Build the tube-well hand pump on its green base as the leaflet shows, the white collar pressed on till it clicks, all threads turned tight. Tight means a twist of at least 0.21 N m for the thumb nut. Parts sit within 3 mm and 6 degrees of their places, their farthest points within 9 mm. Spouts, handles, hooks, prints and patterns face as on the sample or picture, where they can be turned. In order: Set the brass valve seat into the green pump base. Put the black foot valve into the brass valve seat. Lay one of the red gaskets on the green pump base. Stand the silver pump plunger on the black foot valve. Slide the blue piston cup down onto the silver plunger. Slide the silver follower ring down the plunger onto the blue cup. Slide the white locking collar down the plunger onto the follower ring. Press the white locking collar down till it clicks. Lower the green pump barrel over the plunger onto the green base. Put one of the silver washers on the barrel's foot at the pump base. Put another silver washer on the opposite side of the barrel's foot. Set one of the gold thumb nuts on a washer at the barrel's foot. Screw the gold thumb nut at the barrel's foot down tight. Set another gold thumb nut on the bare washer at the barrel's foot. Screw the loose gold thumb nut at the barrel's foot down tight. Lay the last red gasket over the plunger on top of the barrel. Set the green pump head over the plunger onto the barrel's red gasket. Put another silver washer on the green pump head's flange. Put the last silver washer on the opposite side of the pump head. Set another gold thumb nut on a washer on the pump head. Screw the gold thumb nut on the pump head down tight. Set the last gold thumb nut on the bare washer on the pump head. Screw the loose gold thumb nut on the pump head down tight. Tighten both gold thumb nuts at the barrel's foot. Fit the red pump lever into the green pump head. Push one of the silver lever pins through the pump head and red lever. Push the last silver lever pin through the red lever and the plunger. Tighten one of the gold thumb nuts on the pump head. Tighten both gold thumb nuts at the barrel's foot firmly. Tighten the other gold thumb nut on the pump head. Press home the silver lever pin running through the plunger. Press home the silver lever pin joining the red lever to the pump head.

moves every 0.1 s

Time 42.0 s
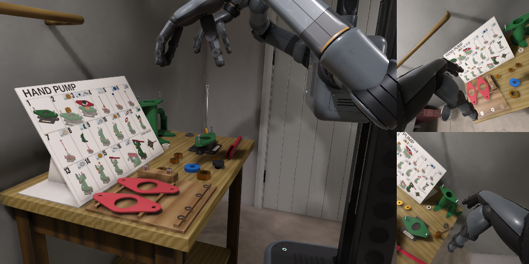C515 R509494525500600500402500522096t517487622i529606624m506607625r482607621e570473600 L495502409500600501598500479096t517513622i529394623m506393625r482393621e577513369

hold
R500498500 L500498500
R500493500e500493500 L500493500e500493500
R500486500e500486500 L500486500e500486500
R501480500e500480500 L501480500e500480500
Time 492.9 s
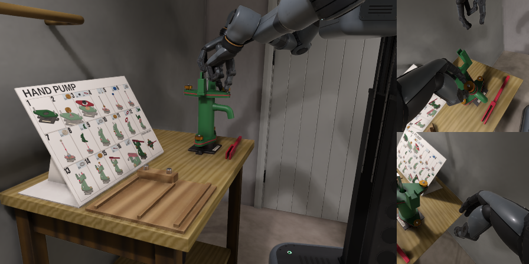C515 R510513551501599484400501500039t517519623i526574625m506574625r487540566e612485603 L519525492511599507572497431007t515469622i525436624m506455564r486457556e557469385

L502500501t500501500i500499500
Lt501501500i500499500
Lt501502500i500499500
Lt502509500i501493500m500501504r500501504
Lt503510501i501491500m500500506r500503506
Lt502508501i501493500m500500506r500503507
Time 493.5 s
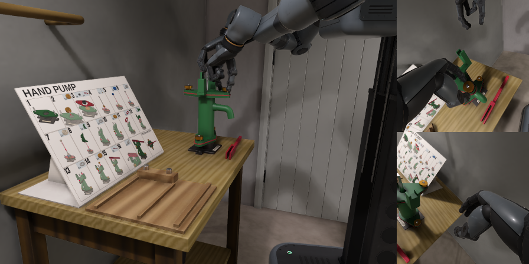C515 R510513551501599484400501500039t517519623i526574625m506574625r487540566e612485603 L519525493511599507572496431018t517476623i526429624m506456567r487459559e557469385

Lt500502501i500499501m500500506r500501506
Li500503500m500500505r500500505
Li500503500m500501504
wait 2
Lm500500501
hold
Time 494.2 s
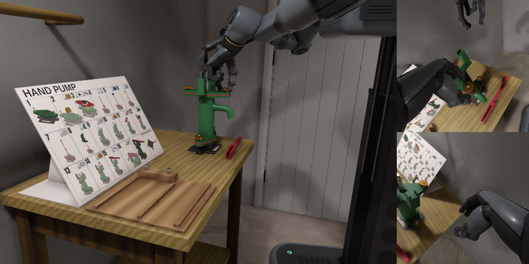C515 R510513551501599484400501500039t517519623i526574625m506574625r487540566e612485603 L519525493511599507572496431019t517479624i526429625m506456574r487460566e557469385

L502499501500497500500
L505499502500491499500
L506499503500486499500
L504499502500483500500
L502500500500482501500
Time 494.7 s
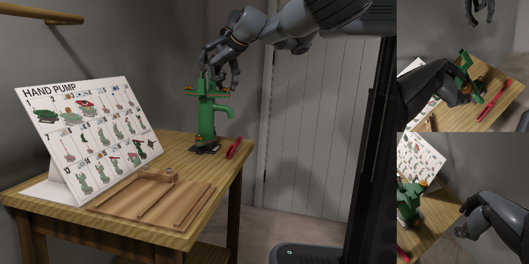C515 R510513551501599484400501500039t517519623i526574625m506574625r487540566e612485603 L521524493511599509584496445020t517479624i526429625m506456575r487460566e559474387

L501500499500482500500
L501500500500482500500
L501500500499482500500
L501501500499482500500
L501500500500482500500e498511512
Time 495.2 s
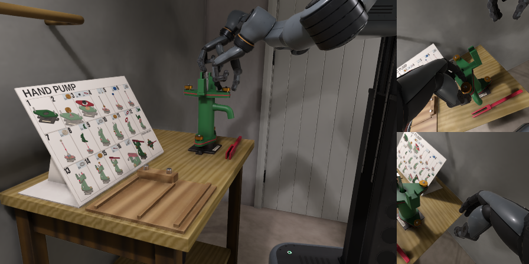C515 R510513551501599484400501500039t517519623i526574625m506574625r487540566e612485603 L522525493508599511597495476020t517479624i526429625m506456575r487460566e560482393

L501500500500483500500
L501500500499482500500
L501501499499482500500
L501500500500483500500
L502500500500483500500
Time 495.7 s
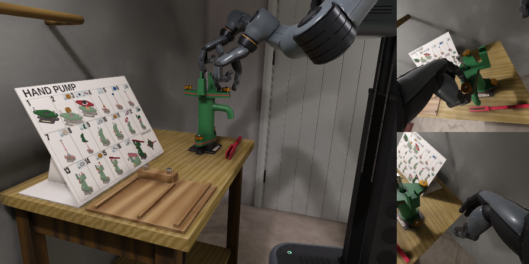C515 R510513551501599484400501500039t517519623i526574625m506574625r487540566e612485603 L522525493504599513600495505020t517479624i526429625m506456575r487460566e560489400

L501500500499483500500
L501500500499487500500
hold
L500500500500499500500
hold
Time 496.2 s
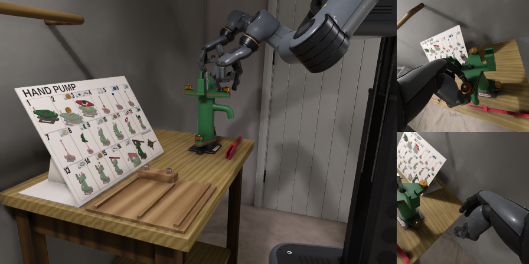C515 R510513551501599484400501500039t517519623i526574625m506574625r487540566e612485603 L522525493501599513596495527020t517479624i526429625m506456575r487460566e560493406

hold
Lt500495500i499504500
hold
Lt500495500
Lt500496500i499504500
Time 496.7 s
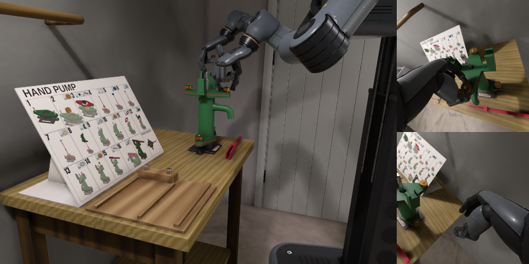C515 R510513551501599484400501500039t517519623i526574625m506574625r487540566e612485603 L522525493501599513596495526014t517475624i525432625m506456575r487460566e560493406

Lt500496500i500499500
Lt500500499i500501500
Lt502484495i499516495m500500498r500500499
Lt503469488i497532486m500500497r500500497
Lt506458479i497541476
Li497539477m500500497r500500497
Lt508459479i497540477m500500497r500500497
